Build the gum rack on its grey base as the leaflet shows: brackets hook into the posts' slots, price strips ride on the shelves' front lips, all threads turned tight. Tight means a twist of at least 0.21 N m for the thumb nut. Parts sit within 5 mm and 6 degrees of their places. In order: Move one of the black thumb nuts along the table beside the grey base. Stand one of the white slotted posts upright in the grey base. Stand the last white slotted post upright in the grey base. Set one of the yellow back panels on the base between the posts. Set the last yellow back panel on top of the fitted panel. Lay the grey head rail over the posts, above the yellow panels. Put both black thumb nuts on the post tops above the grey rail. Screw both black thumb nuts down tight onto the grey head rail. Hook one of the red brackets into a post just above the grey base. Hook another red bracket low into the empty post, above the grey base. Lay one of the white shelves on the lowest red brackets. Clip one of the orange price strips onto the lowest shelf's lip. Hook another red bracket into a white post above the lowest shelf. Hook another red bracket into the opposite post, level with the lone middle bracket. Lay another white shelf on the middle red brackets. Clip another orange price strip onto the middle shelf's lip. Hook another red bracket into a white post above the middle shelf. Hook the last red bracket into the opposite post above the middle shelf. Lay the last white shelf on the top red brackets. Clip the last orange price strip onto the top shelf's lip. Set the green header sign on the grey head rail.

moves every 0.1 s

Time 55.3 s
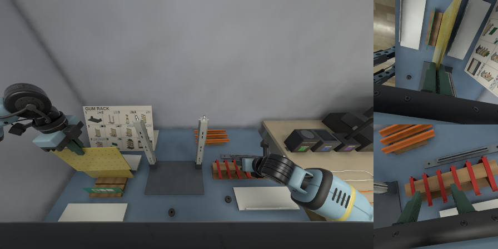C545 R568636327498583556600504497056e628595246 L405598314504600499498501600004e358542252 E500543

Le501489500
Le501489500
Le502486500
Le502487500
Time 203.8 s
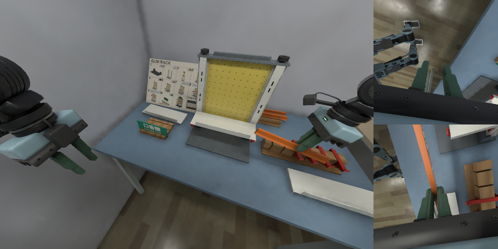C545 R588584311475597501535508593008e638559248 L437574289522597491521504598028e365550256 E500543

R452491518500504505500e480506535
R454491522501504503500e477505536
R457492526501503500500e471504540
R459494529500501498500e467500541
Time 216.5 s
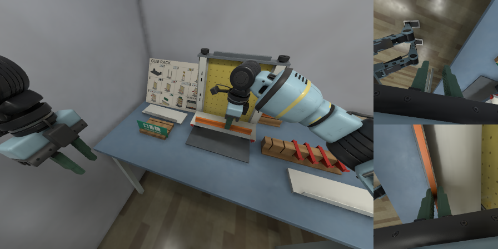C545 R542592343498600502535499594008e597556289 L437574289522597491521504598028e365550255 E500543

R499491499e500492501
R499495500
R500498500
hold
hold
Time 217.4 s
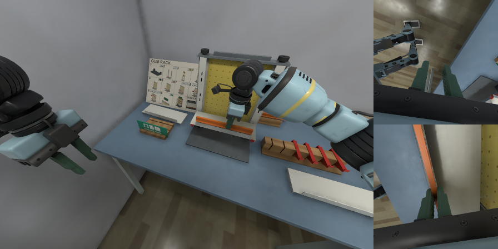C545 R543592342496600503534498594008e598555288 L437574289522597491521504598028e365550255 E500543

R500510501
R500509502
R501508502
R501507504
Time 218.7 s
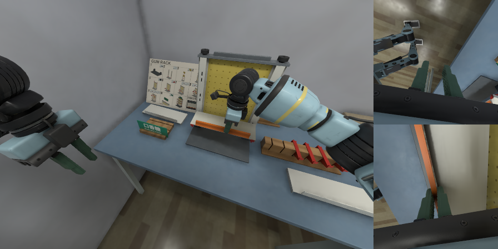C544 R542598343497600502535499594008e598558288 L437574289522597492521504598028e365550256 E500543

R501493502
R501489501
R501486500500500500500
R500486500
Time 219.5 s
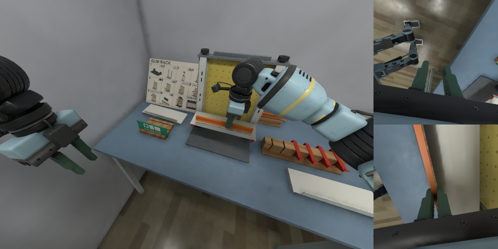C545 R542590342496600502534499594008e598555289 L437574289522597491521504598028e365550255 E500543

hold
hold
R500501498
R499503497501499501500
R499507498
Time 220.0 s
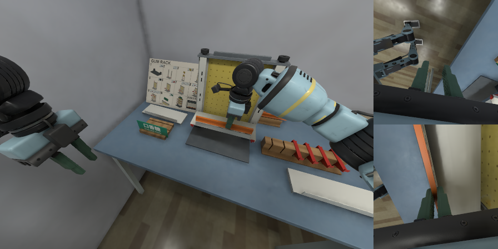C545 R542591342496600503534499594008e598555288 L437574289522597491521504598028e365550255 E500543

R500509499
R501510500
R500509502
R501511503
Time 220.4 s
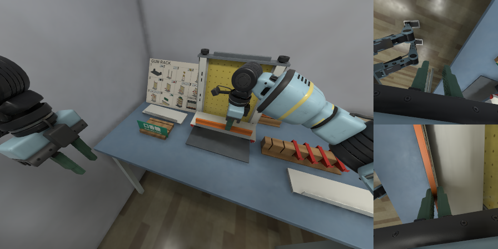C544 R542593342497600503534498594008e598557289 L437574289522597492521504598028e365550256 E500543

R502513504
R502517504
R502520504
R502522504
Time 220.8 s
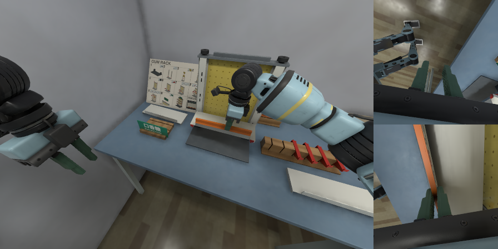C544 R542593343496600503534498594008e598557289 L437574289522597492521504598028e365550256 E500543

R502524504
hold
hold
R502520503
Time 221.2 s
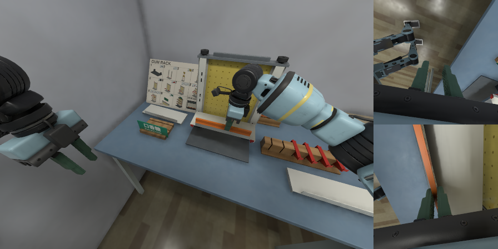C544 R543596343496600503534499594008e599559288 L437574289522597492521504598028e365550256 E500543

R499504502
R500493500e502493500
R499488499
R499486499
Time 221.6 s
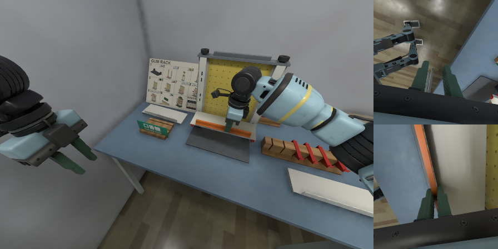C545 R542595342496600503534498594008e599557288 L437574289522597491521504598028e365550255 E500543

R499487498
R499488498
R499491499
R500495500
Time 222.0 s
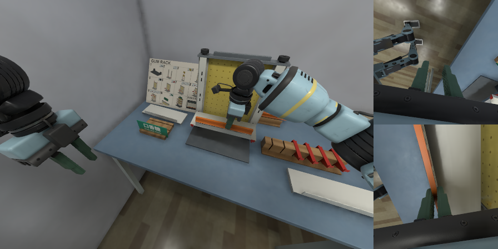C545 R542590341496600503534498594008e599555288 L437574289522597491521504598028e365550255 E500543

hold
R500500500
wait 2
R502501499
R504502499500499501500
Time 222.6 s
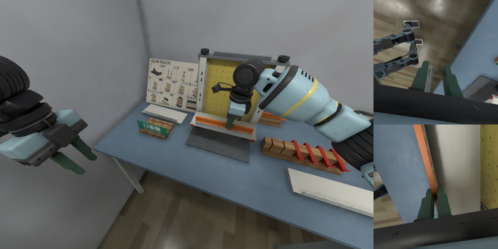C545 R542590341496600503534498594008e599555288 L437574289522597491521504598028e365550255 E500543

R504506499
R502509500
R501510501
R501509502
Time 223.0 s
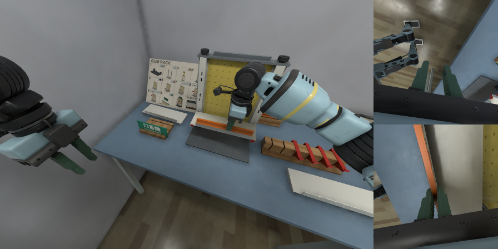C545 R543593341494600503533499594008e600556287 L437574289522597491521504598028e365550256 E500543

R501510503
R501512503
R500508503
R501509502
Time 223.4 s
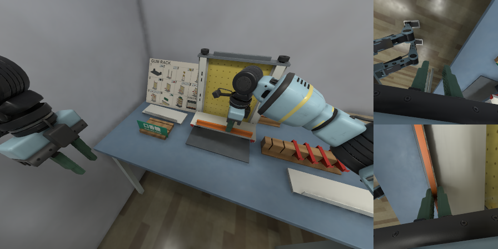C544 R544596342496600502534499594008e600558288 L437574289522597491521504598028e365550256 E500543

R501510502
R501507502
hold
hold
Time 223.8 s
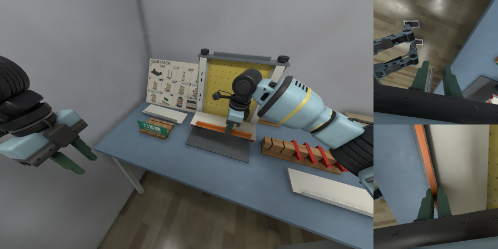C544 R544598342495600503534499594008e600559287 L437574289522597492521504598028e365550256 E500543

hold
R501502502
R501498501
R500493501
R500488501
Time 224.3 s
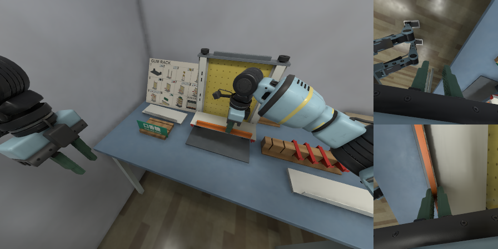C545 R543596342495600503534499594008e600558287 L437574289522597491521504598028e365550255 E500543

R500485500500500500500
R500486500500500499500
R500489500
R500491499
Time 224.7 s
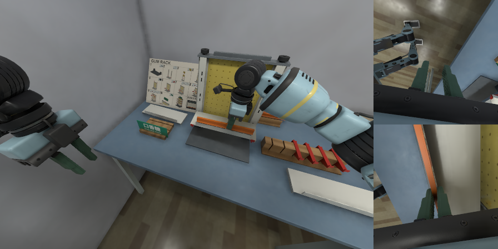C545 R544591342495600503534499594008e599556288 L437574289522597491521504598028e365550255 E500543

R500494499
R500498500
hold
hold
R496501500
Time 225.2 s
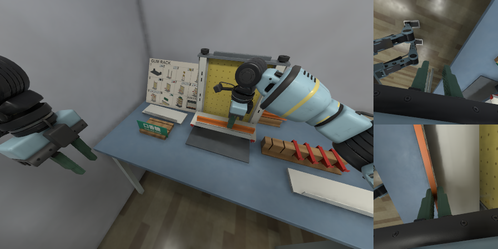C545 R544590342495600503534499594008e599555288 L437574289522597491521504598028e365550255 E500543

R493501500501499501500
R494505501
R497508501
R499510501
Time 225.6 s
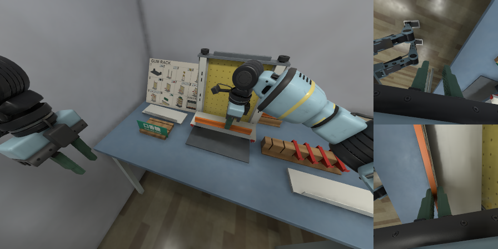C545 R541592342495600504533498594008e598556288 L437574289522597491521504598028e365550255 E500543

R500509502
R501510503
R502513504e501503499
R502516504e502503498
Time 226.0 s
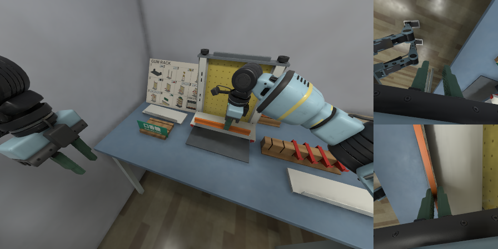C544 R542595343494600504533499594008e598557288 L437574289522597492521504598028e365550256 E500543

R501513502
R501509502
R501507502
R501506502
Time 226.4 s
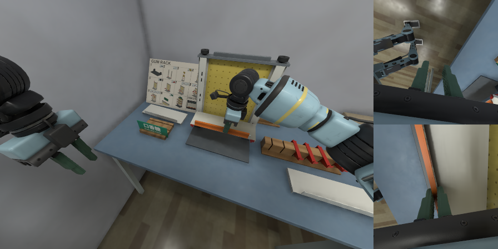C544 R541598343495600503534498594008e598559288 L437574289522597492521504598028e365550256 E500543

hold
hold
R501502501
R501498501
R501494501
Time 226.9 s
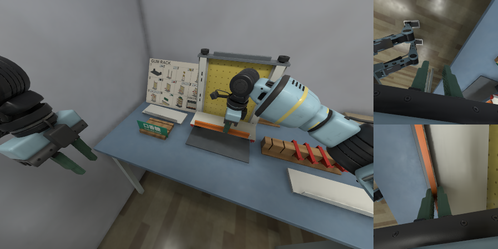C545 R541597343495600503534499594008e598558288 L437575289522597491521504598028e365550255 E500543

R501489500
R500485500500500500500
R500486500
R499488499
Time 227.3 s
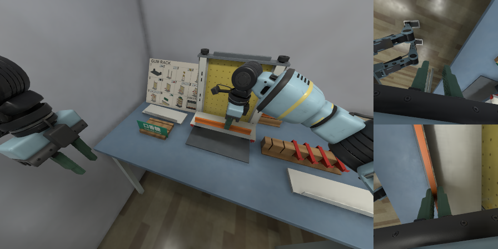C545 R541592343495600503534499594008e598556288 L437574289522597491521504598028e365550255 E500543

R499491499
R500495500
hold
hold
hold
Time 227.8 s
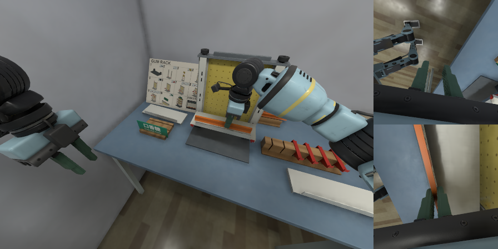C545 R541590343494600503534499594008e598555289 L437575289522597491521504598028e365550255 E500543

R498490494
R496481489500501499500e505485499
R496481488500505499500e504482500
R496489490499510500500e502488500
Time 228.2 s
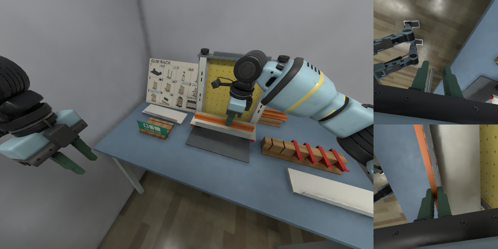C545 R540584339496600504537498593008e599550289 L437574289522597491521504598028e365550256 E500543

R496494491498515501500
R497495491498517501500
R497496491499518500500e503492499
R497496490499519500500e505487498
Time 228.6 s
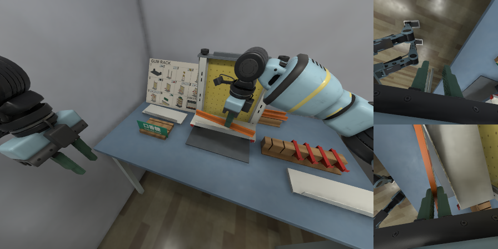C545 R539582335496600503558500581008e600548288 L437575289522597491521504598028e365550255 E500543

R496496490499519500500
R496497490498518500500
R496497491498518500500
R497496491499519500500
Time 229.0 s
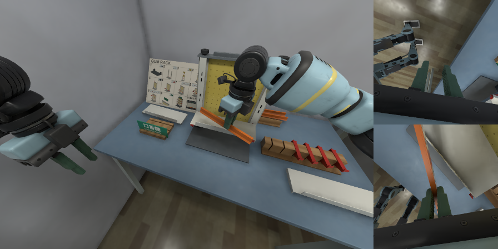C545 R537581331496600502579502561008e601546288 L437575289522597491521504598028e365550255 E500543

R497496490499519500500e502494499
R497496490499519500500e504486498
R496496491499518500500e502488499
R496496491499518500500e500495500
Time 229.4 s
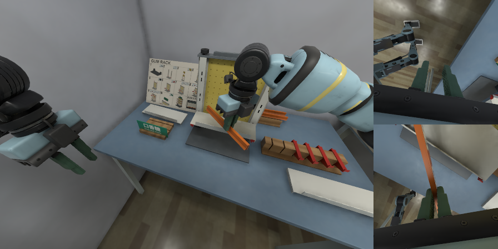C545 R536579327497600501593502537008e602542287 L437574288522597491521504598028e365550255 E500543

R496496491499519500500e498496501
R496496491499519500500
R496496490499518499500
R496496491499518499500
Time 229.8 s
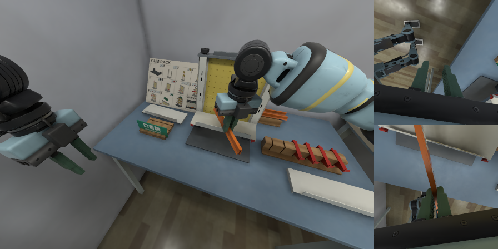C545 R534577322498600501600502509008e601540287 L437574288522597491521504598028e365550255 E500543

R495496492499519500500
R494497493499519500500
R494499498499518499500
R495501503499517499500
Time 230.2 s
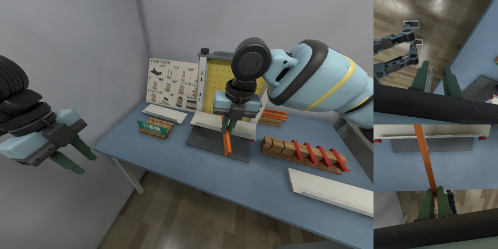C545 R531575320499600500598501481008e600539288 L437574288522597491521504598028e365550256 E500543

R497501504500511500500
hold
hold
R500500500500500500500
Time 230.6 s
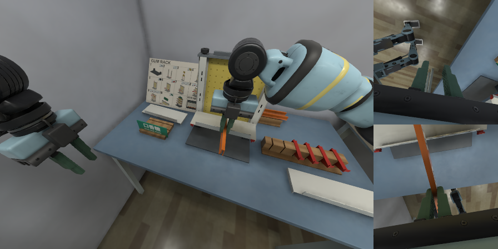C545 R531576321499600500596501472008e599539289 L437574288522597491521504598028e365550255 E500543

R500500501500501500500
R499502504500508500500
R499504508500515499500e497497501
R499505510500518499500
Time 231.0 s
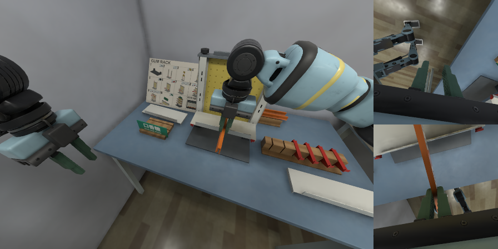C545 R530577323499600500592501461008e598539289 L437574289522597491521504598028e365550255 E500543

R499504510500519499500
R500505509500519499500
R500504510500519499500
R500505510500518500500
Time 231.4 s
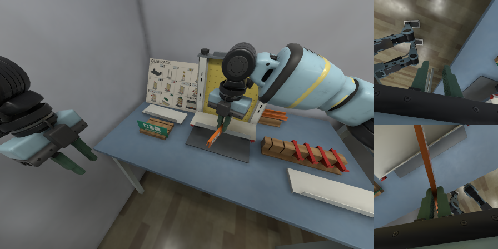C545 R530579327500600499577499436008e596540290 L437575289522597491521504598028e365550255 E500543

R500505510500518500500
R500505510501519499500
R500505510501519499500
R500505510501519499500
